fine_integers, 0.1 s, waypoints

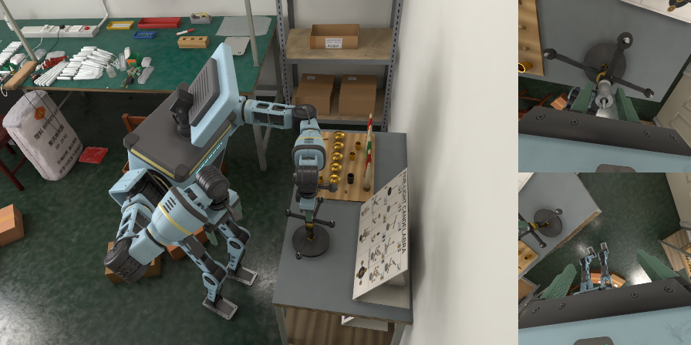R 390 -246 413, 0 0 -100, -10 -99 0, 110. L 521 50 192, 0 1 -100, 29 -96 -1, 41. Base. Camera 950 -772 1445, -41 54 -73, 86 49 -12
39015,-24568,41303,-31345,1571,-5,11000,52070,4982,19219,-30989,-4636,-18,4061,0,0,0

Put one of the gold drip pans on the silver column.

39068,-24569,41352,-31390,1392,-3,11000,52086,5141,24639,-31103,-4644,33,4061,-24,0,-2
